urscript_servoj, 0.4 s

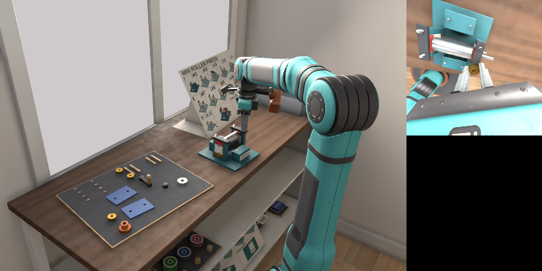R joints 53 -7 112 0 75 117, 370 -409 113, 0 0 -100, 18 -98 0, 23. Camera 32 795 740, 34 -81 -47, -92 -39 2
servoj([0.9236, -0.1306, 1.9613, -0.0001, 1.3050, 2.0377])
rq_move(203)

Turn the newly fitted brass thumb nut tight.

servoj([0.9227, -0.1276, 1.9593, -0.0044, 1.3107, 2.5214])
rq_move(228)
